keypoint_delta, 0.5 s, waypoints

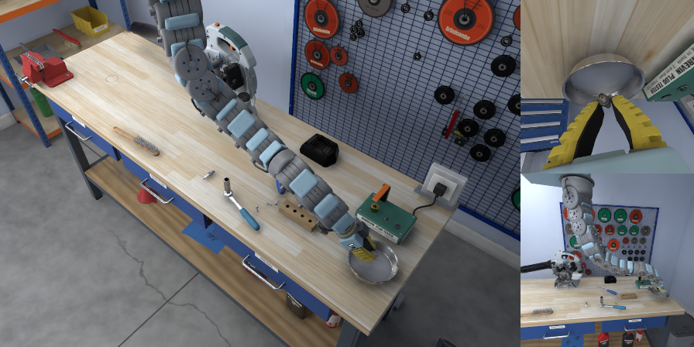R 319 1075 678, 62 78 -12, 19 0 98, 13. Base. Camera 1150, -1 73 68, 100 1 0

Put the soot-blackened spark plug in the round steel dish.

R512542500501501505499501493 B500500500
